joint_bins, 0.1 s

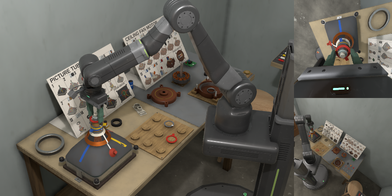R joints -28 43 71 1 67 -30, 591 206 241, -1 0 -100, 84 -54 -1, 48. Torso joints 493. Base. Camera 152 1361 1198, 16 -80 -58, -98 -20 0

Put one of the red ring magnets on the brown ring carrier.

128 129 129 128 126 128 91 128 128 128 128
